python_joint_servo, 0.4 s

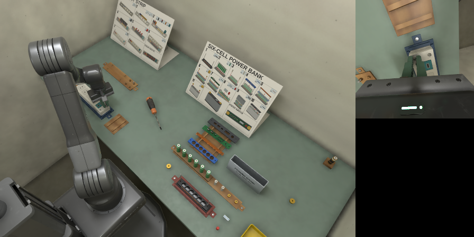R joints -61 42 96 0 42 163, 338 365 877, 0 0 -100, -98 22 0, 8. Torso joints 470. Base. Camera 31 -436 1944, 39 38 -84, 70 -72 1
arm.servo_j([-1.062, 0.735, 1.681, -0.001, 0.726, 2.852])
arm.gripper.move(0.008)
torso.move(0.470)
base.move(0.000, 0.000, 0.000)

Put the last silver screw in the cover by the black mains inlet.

arm.servo_j([-1.062, 0.733, 1.683, -0.001, 0.726, 2.853])
arm.gripper.move(0.023)
